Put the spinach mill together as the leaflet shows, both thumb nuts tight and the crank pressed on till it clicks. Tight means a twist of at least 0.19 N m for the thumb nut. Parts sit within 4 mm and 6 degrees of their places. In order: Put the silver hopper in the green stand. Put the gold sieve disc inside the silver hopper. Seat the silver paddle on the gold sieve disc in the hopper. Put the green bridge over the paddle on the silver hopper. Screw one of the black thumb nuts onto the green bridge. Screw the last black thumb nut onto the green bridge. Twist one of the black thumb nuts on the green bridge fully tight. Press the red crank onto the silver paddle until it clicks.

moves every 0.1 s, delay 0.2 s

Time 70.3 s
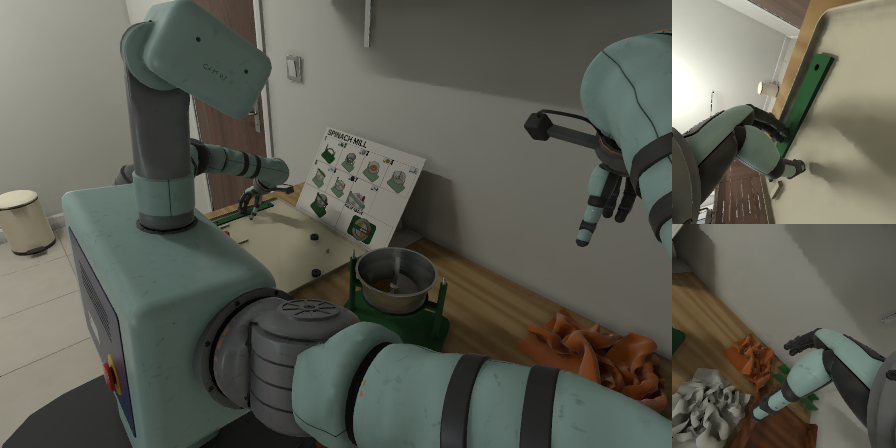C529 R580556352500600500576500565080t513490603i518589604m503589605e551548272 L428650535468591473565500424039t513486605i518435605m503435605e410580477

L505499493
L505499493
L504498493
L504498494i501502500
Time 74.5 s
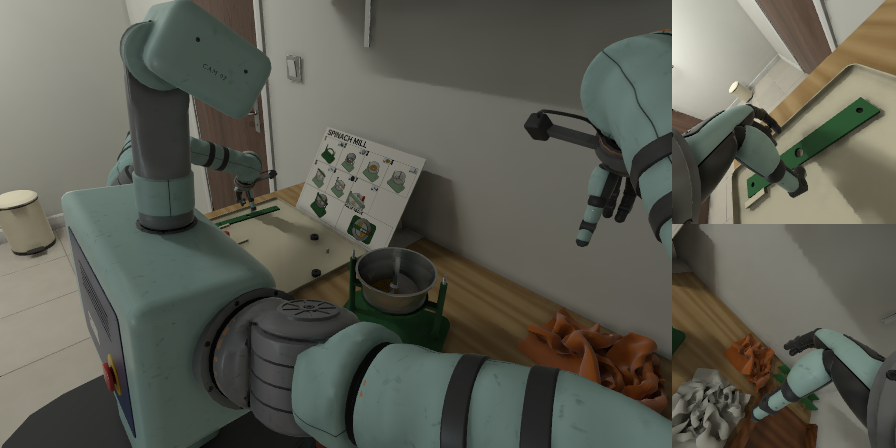C529 R580556352500600500576500565080t513490603i518589604m503589605e551548272 L427646536509600499565493425034t513493595i513431593m505463563e388569473

Lt500498499i500502499
Lt500494499i500504499m500500498
L499501499500502500500t500498499i500502499m500500499
L499506499500506500500t501496499i501505499m500500498
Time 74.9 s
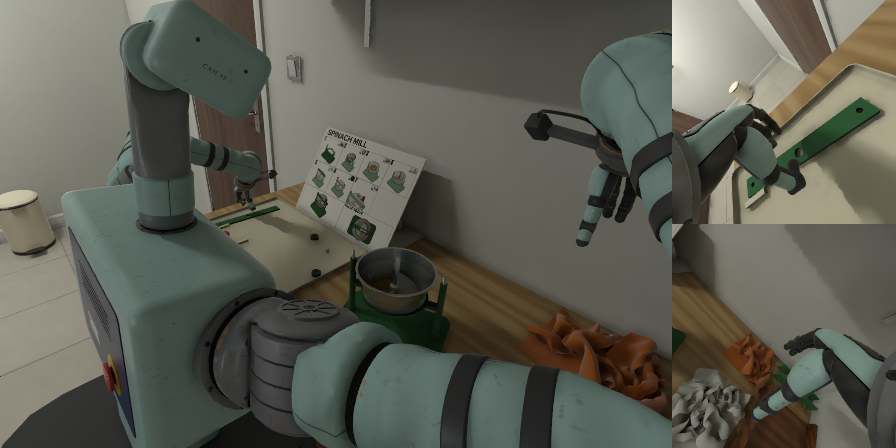C529 R580556352500600500576500565080t513490603i518589604m503589605e551548272 L427646536509600499565493425026t513488591i513434592m505463563e388569473

L500510500501507500500t500501500i500499500m500500501
L500512500501506499500
L499513499
L499511499500501500500i500499501
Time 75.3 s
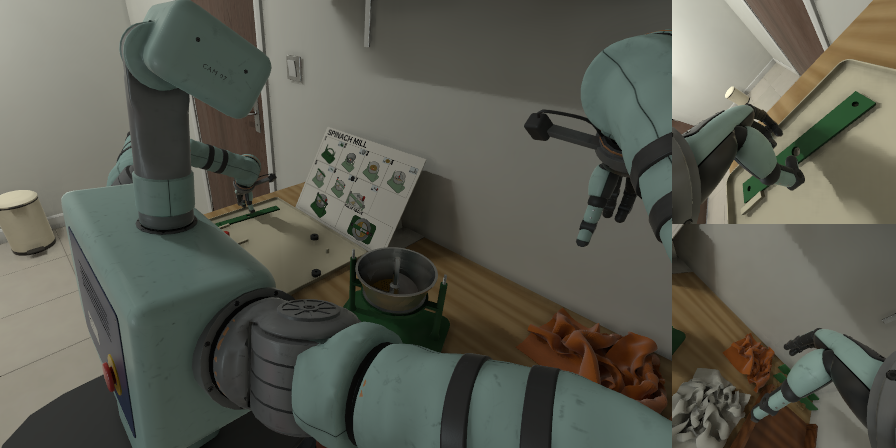C529 R580556352500600500576500565080t513490603i518589604m503589605e551548272 L427649536509600498560493420021t514484590i514438590m505463561e388570473

L500508499
L500503499
L500501499
hold
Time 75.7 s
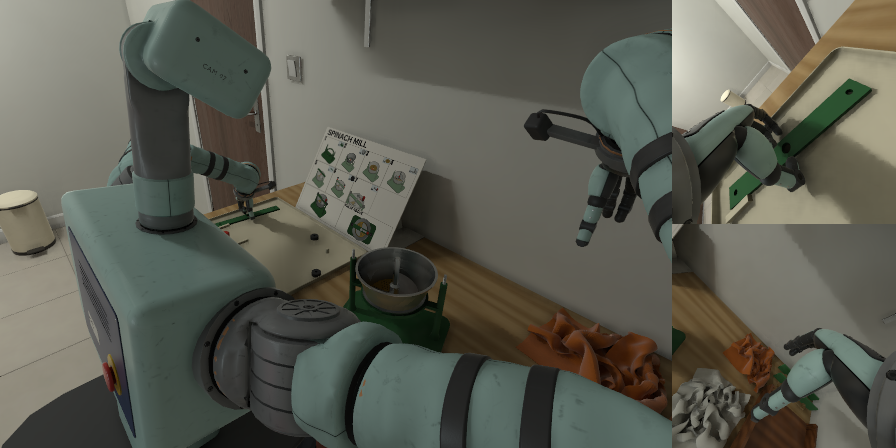C529 R580556352500600500576500565080t513490603i518589604m503589605e551548272 L427654537509600498558493419023t513485590i514435591m505463562e389573473

hold
Li499500501
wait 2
Lt501496500i501504501
hold
Li501504501
Lt500498500i500504501
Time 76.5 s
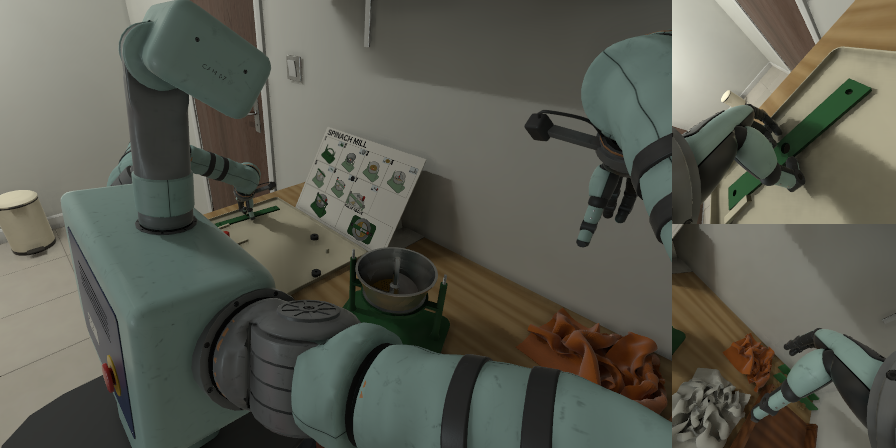C529 R580556352500600500576500565080t513490603i518589604m503589605e552548272 L427655537509600499558494419023t513485590i513436591m505463562e389573473

Lt500503500i500504501
Li500504501
Li500504501
Li500504501
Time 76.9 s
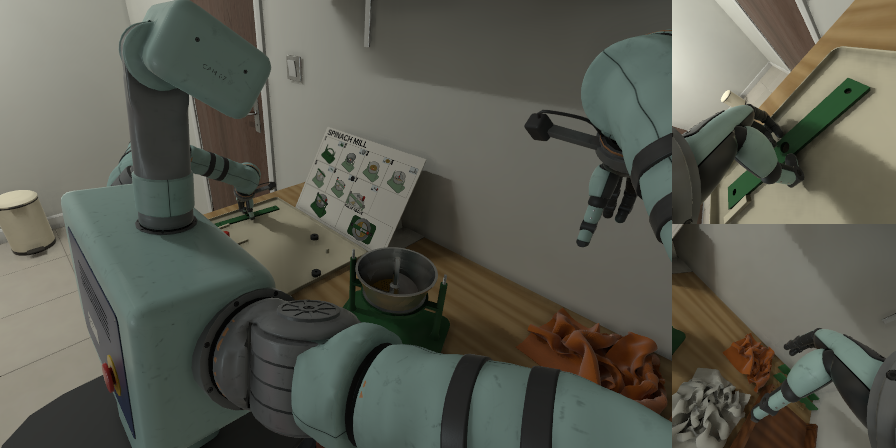C529 R580556352500600500576500565080t513490603i518589604m503589605e551548272 L427655537509600498558494419017t514482590i514441591m505463562e389573473

Li500504500
Li501504500
Lt500498500i500501500m500500499
Lt500496499i500502499m500500497
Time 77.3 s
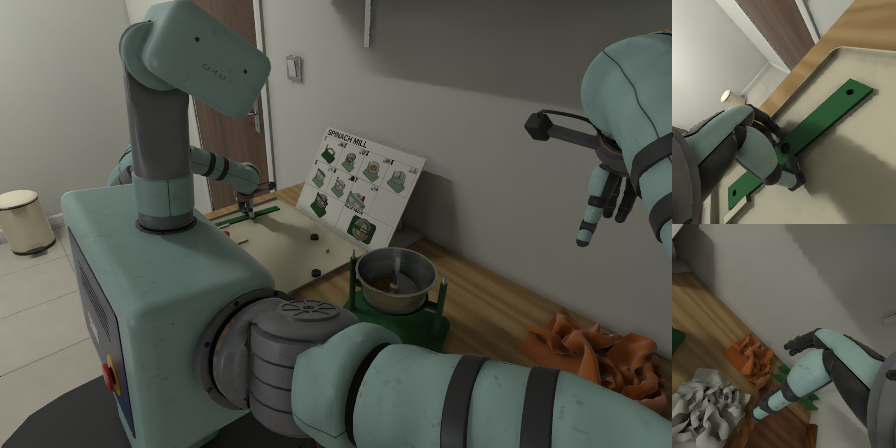C529 R580556352500600500576500565080t513490603i518589604m503589605e551548272 L427655537509600498558494419018t514485590i515445591m505463562e389573473

hold
Lt500496499i500503499m500500497
Lt500497500m500500497
hold
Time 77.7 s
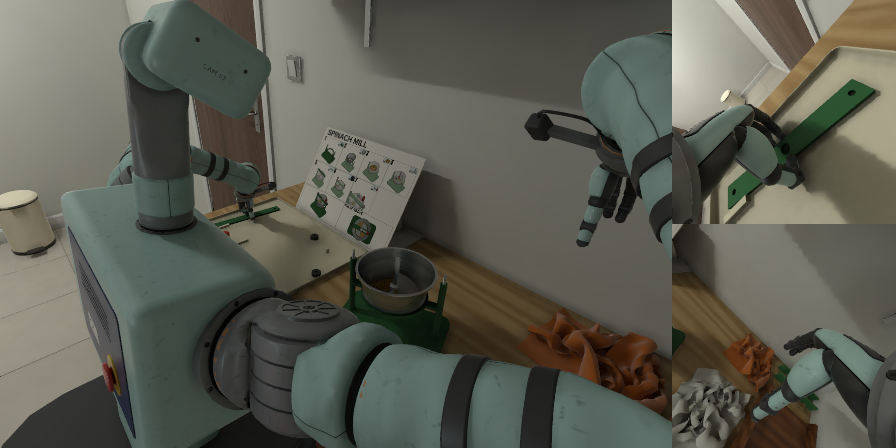C529 R580556352500600500576500565080t513490603i518589604m503589605e551548272 L427655537509600498558493419016t514483590i515446591m505463560e389573473

Lm500500497
hold
L499498500
L499495500m500499498
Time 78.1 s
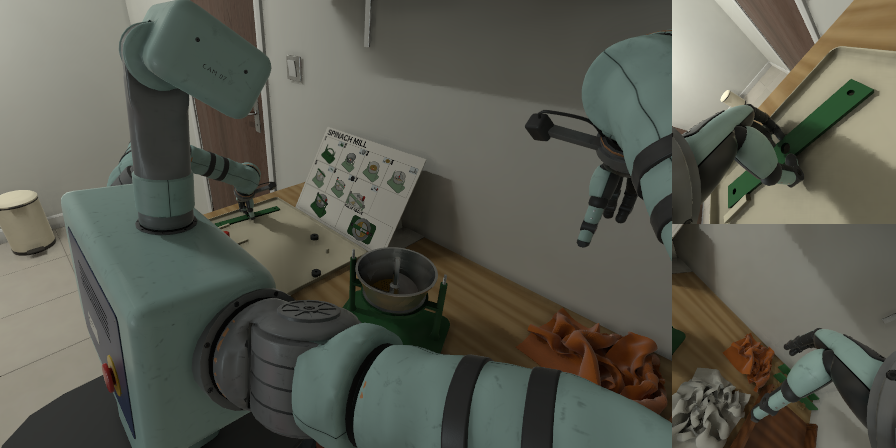C529 R580556352500600500576500565080t513490603i518589604m503589605e551548272 L428655536509600498558493418015t514482591i515445591m505463557e389573473

L499491500
L499487499i501505498
L500486498
L500486498
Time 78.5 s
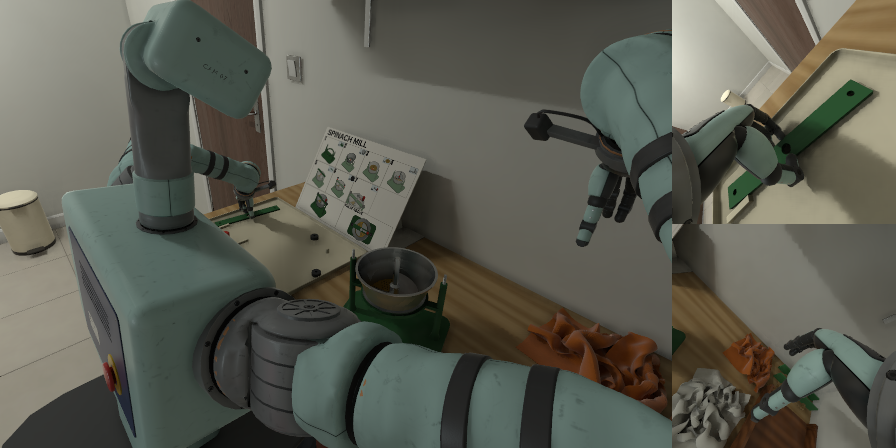C529 R580556352500600500576500565080t513490603i518589604m503589605e551548272 L427653537509600498558493419015t514482591i515445591m505463555e388572473

L499488499
L499492499
hold
hold
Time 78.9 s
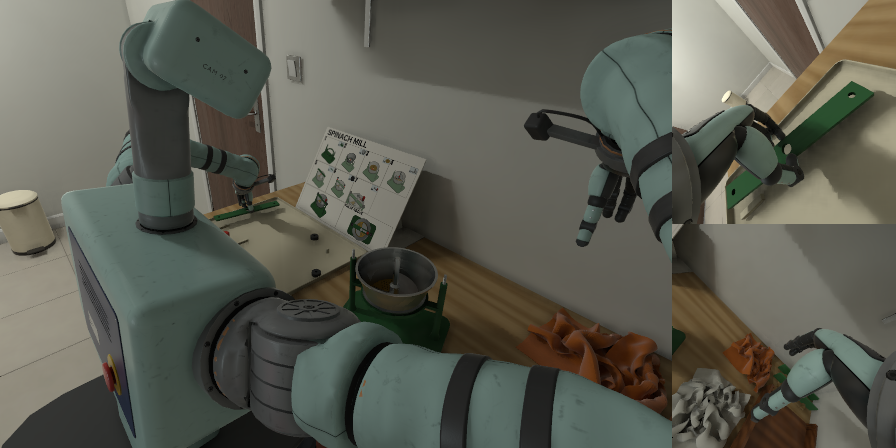C529 R579556352500600500576500565080t513490603i518589604m503589605e551548272 L427648536509600498558493419015t514482591i515446591m505462554e387569472

hold
hold
L500498499
hold
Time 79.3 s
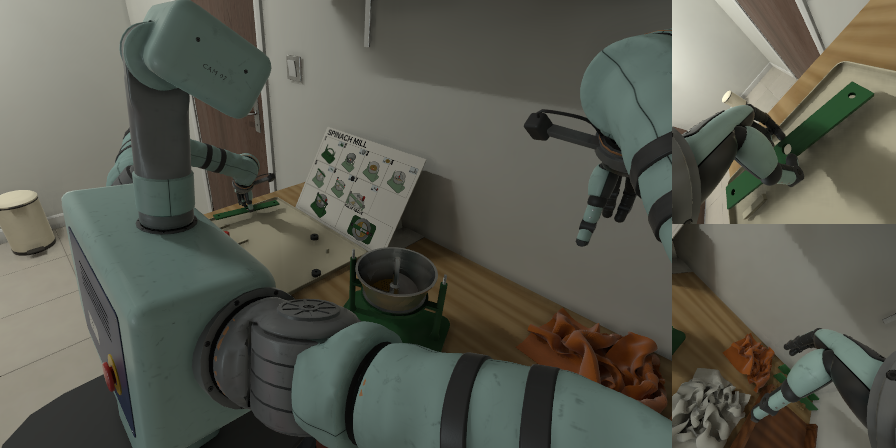C529 R580556352500600500576500565080t513490603i518589604m503589605e551548272 L427648536509600498558493419015t514482591i515446591m505462554e387569472

hold
L508492489500503500500
L517486478500505499500
L524482470500507499500
L529480465499509499500
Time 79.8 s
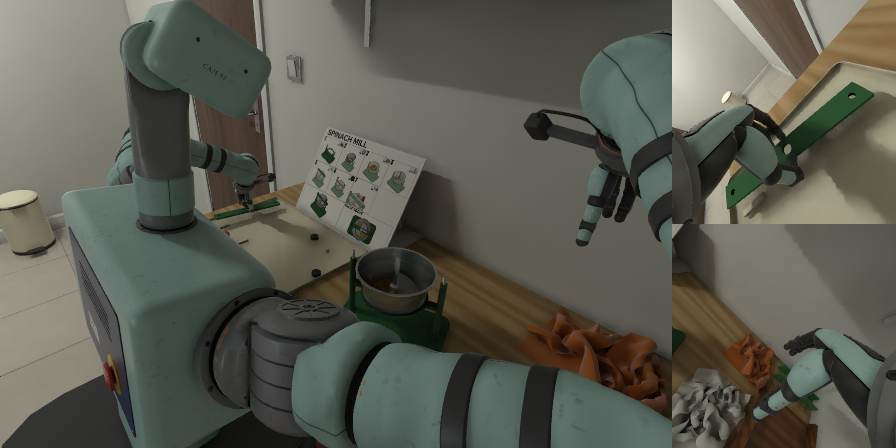C529 R579556352500600500576500565080t513490603i518589604m503589605e551548272 L429647535509600498556493417015t514482591i515446591m505462554e386568472

L530479463499509499500
L531479463499509500500
L531479463499509500500
L530479463499509499500e508494502
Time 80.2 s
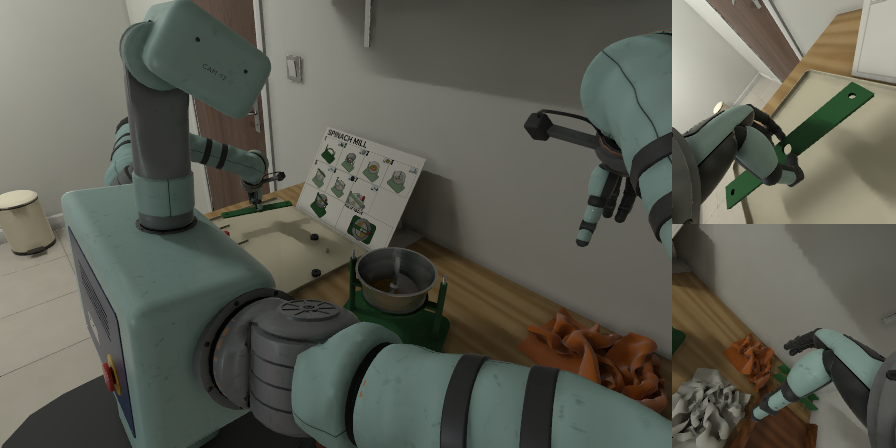C529 R580556352500600500576500565080t513490603i518589604m503589605e551548272 L441639520510599497546492411015t514482591i515446591m505462554e385564471

L530479463499509499500e510494503
L531479462499509499500
L531480462498509500500
L531480463498509500500
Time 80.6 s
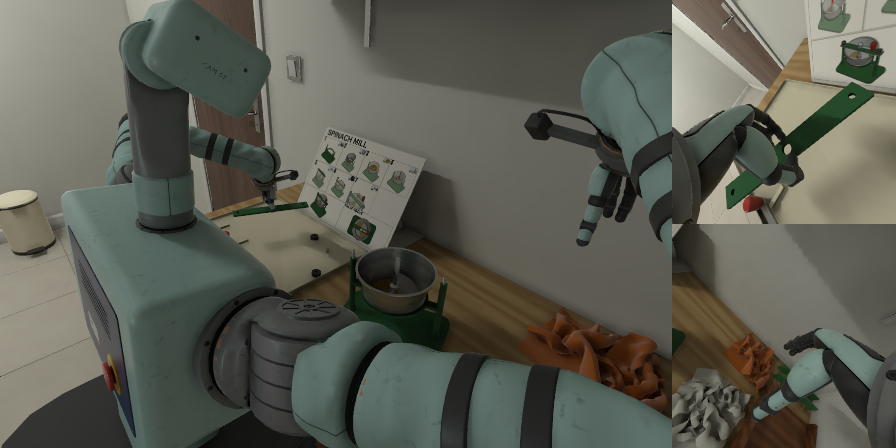C529 R580556352500600500576500565080t513490603i518589604m503589605e551548272 L454630504510599495533492406015t514482591i515446591m505462554e387561472

L531481463499510499500
L531482462499510499500
L531483462499509499500
L531484462499509499500
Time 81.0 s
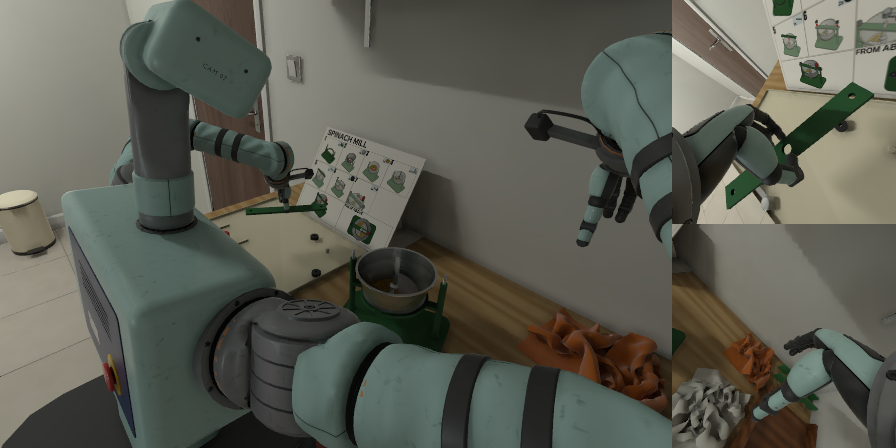C529 R580556352500600500576500565080t513490603i518589604m503589605e551548272 L468622488510599492519491402015t514482591i515446591m505462554e395561474

L531485461499510500500
L531486462499509500500t499498498i501504499
L532487462499509499500
L532488461499510499500
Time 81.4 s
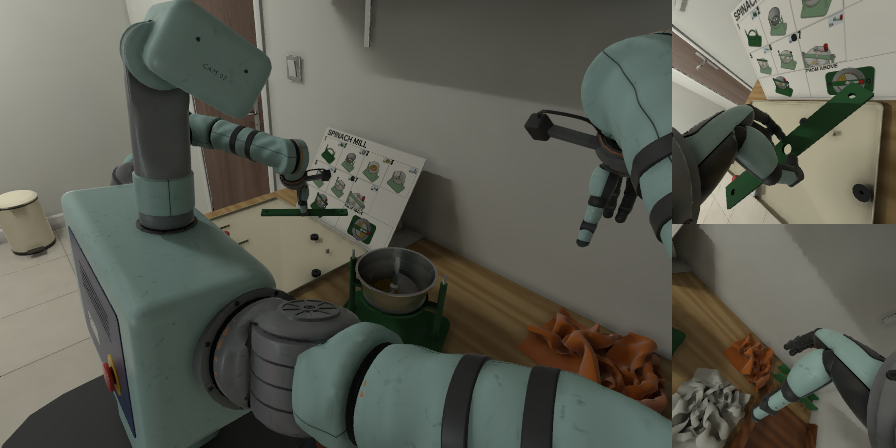C529 R580556352500600500576500565080t513490603i518589604m503589605e551548272 L482616471509599490504490401015t514482591i515446591m505462554e409561477

L531490461499510499500
L531491462499509499500
L531491462499509500500
L531491461498510500500
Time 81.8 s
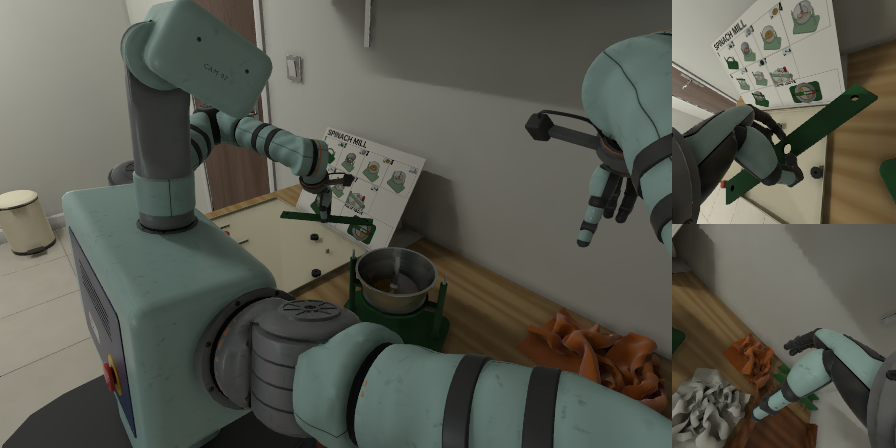C529 R580556352500600500576500565080t513490603i518589604m503589605e551548272 L497611453508599488490489401015t513482591i515445592m505462554e428559476

L532491461498510499500e540503485
L531492461499510499500e540504482
L531492462499510499500e538503480
L531493463499510499500e535503478
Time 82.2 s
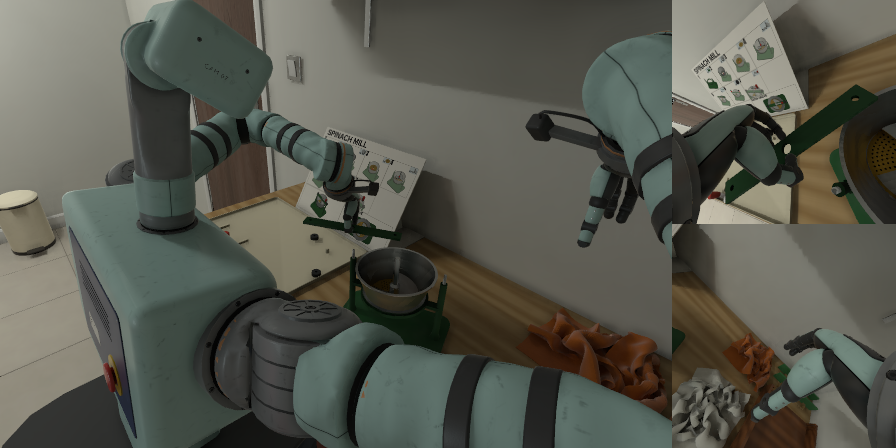C529 R580556352500600500576500565080t513490603i518589604m503589605e551548272 L511608436505599485476487404015t513482591i515445592m505462554e448557469

L529494465499509498500e532505477
L525496468499508498500e527508479
L518501477499506499500e519510485
L511504487499504499500e512512491
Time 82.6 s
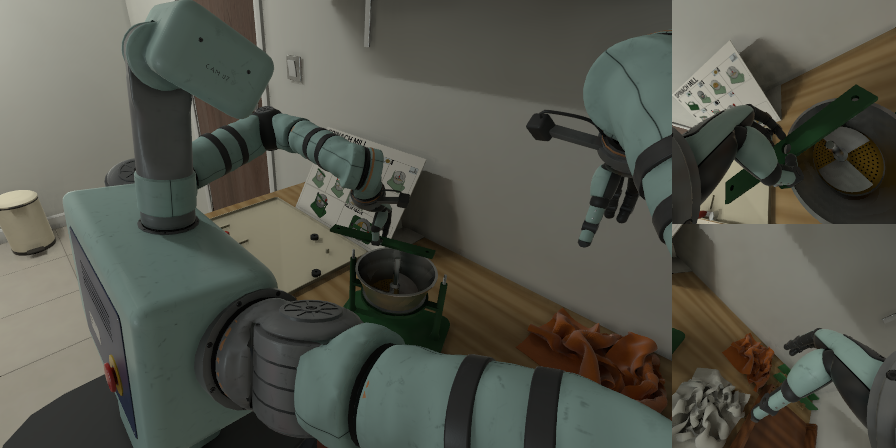C529 R580556352500600500576500565080t513490603i518589604m503589605e551548272 L526606419503599484462486409015t513482591i515445592m505462554e464557459

L504503495
L500500498
hold
hold
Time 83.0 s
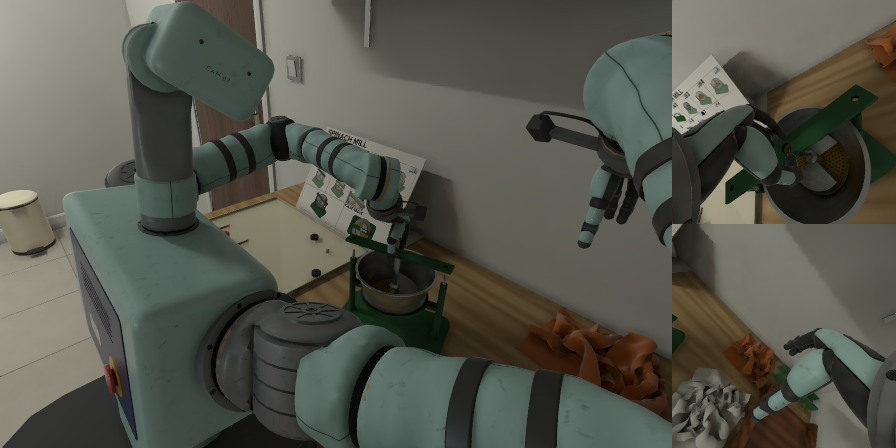C529 R580556351500600500576500565080t513490603i518589604m503589605e552548272 L532607412503598483456486411015t513482591i515445592m505462554e470561454

L499499500
hold
hold
hold
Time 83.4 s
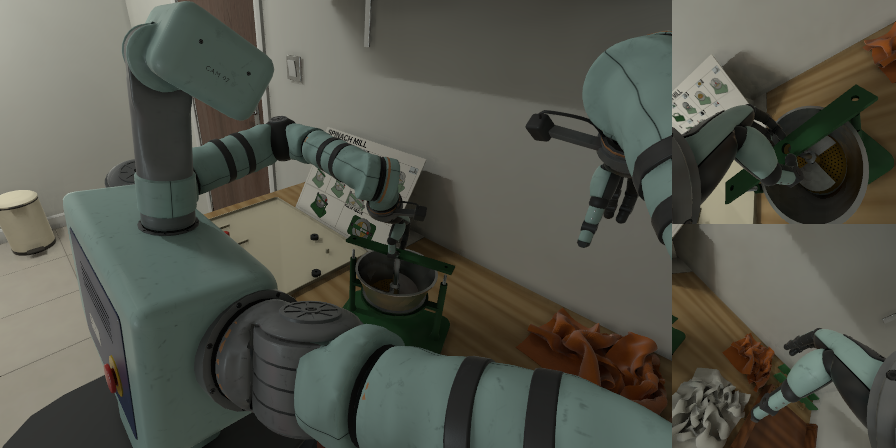C529 R580556351500600500576500565080t513490603i518589604m503589605e551548272 L532607411503598483456486411015t513482591i515445592m505462554e470561454

hold
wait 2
L498498501
hold
hold
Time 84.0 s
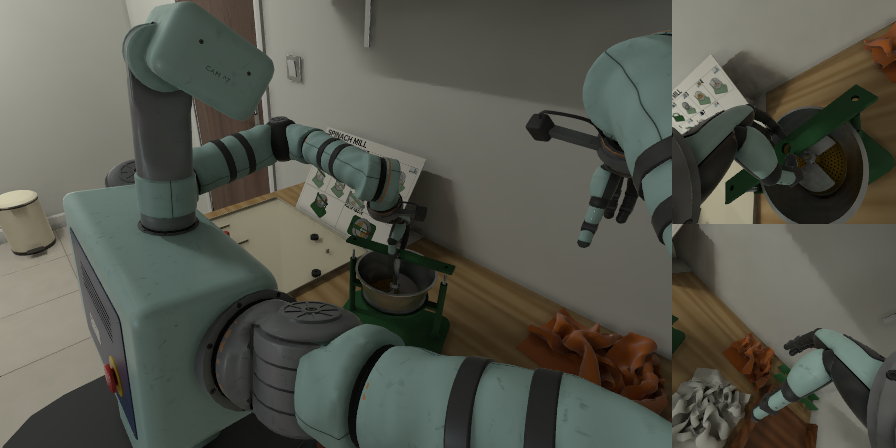C529 R580556351500600500576500565080t513490603i518589604m503589605e551548272 L532607411503598483456486411015t513482591i515445592m505462554e470561454

hold
L498500501501499499500
L498502501502497498500
L498502501503496498500
L498502500502497498500
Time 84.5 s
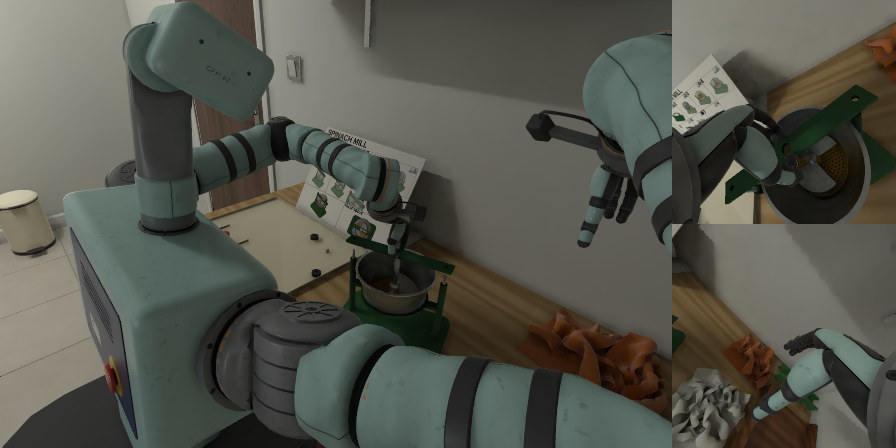C529 R580556352500600500576500565080t513490603i518589604m503589605e552548272 L532608412504599483456487411015t513482591i515445592m505462554e470561454

L499502500
L499502500
L498501500t501499499i500505497
L498500500
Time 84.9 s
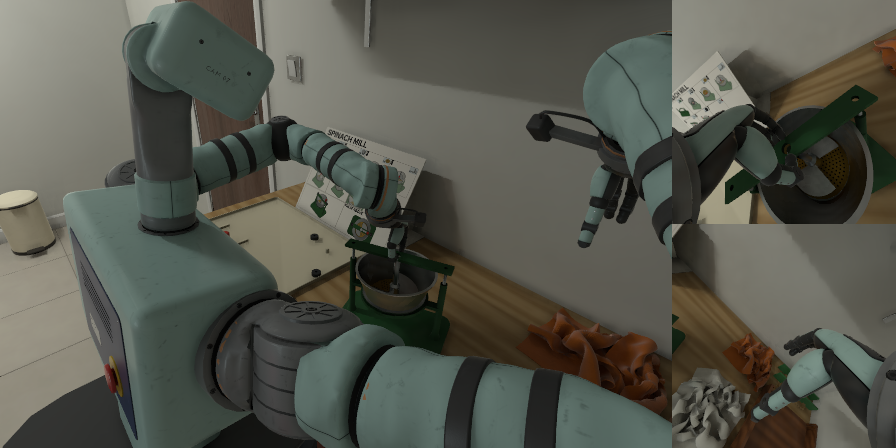C529 R580556351500600500576500565080t513490603i518589604m503589605e551548272 L532610412507599486460490409015t513482591i515445592m505462554e470561454

hold
hold
hold
hold
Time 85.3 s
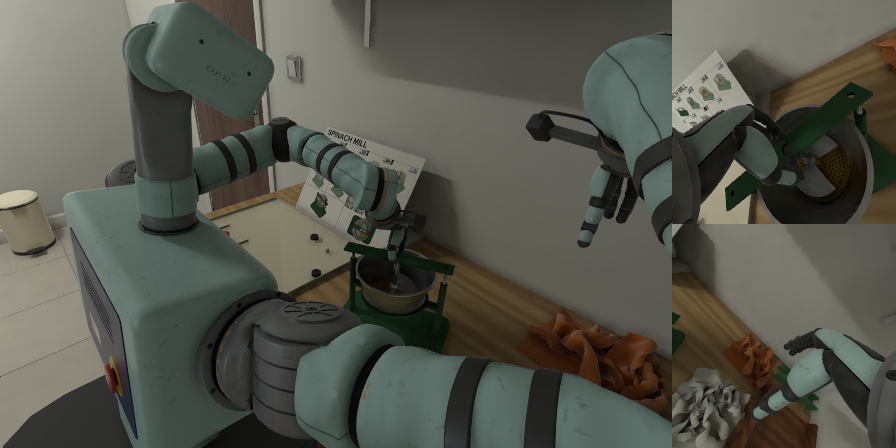C529 R580556352500600500576500565080t513490603i518589604m503589605e552548272 L532610412507599486460490409016t514482591i515446591m505462554e471561454

hold
L498498500500502500500
L499499499499504501500
L499499499498504501500
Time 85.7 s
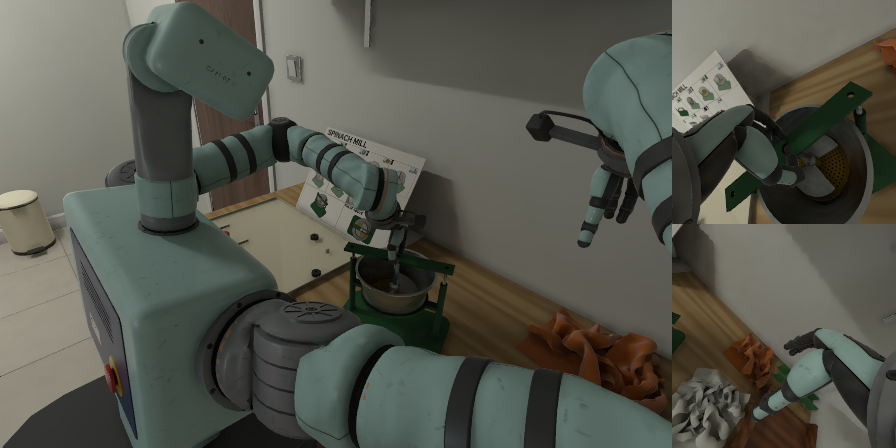C529 R580556352500600500576500565080t513490603i518589604m503589605e551548272 L532610412507599486460490409016t515482591i515446591m505462554e471561454

L499498499499503501500
L498498499499502500500
hold
L499498500500501500500
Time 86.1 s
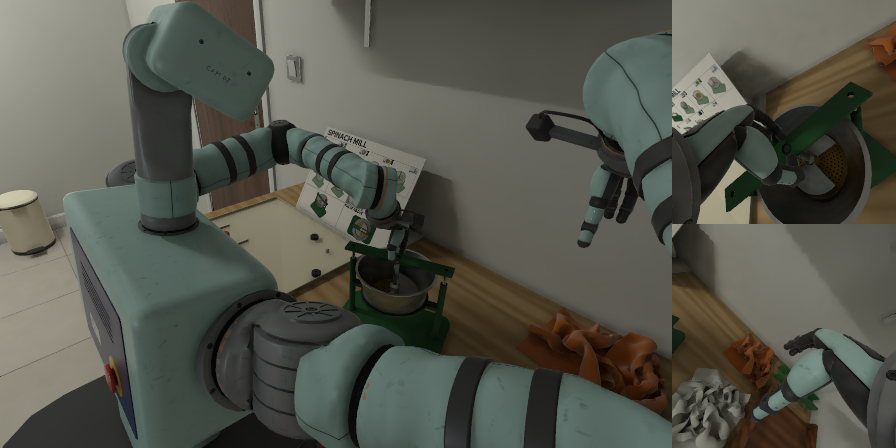C529 R580556352500600500576500565080t513490603i518589604m503589605e552548272 L532611412505599484455488411016t515482591i515446591m505462554e470563454

hold
hold
hold
Lt499498499i501504499
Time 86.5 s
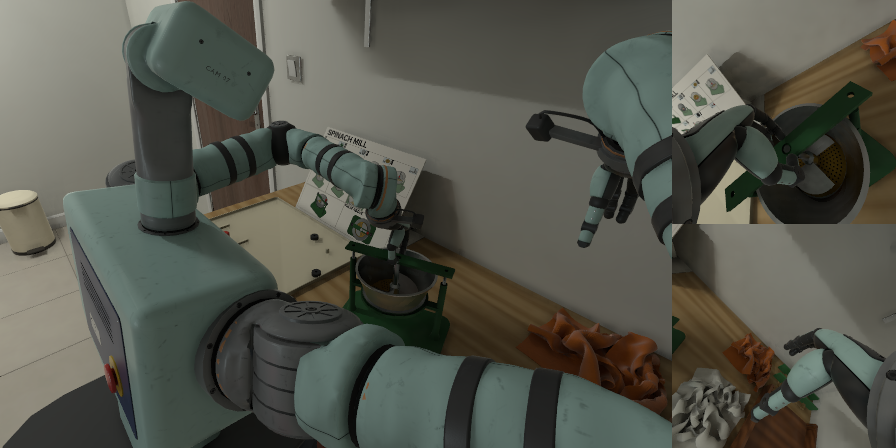C529 R580556352500600500576500565080t513490603i518589604m503589605e551548272 L532611412504599484454488412016t515482591i515446591m505462554e470563455

hold
hold
L498501501
L498503501499500500500
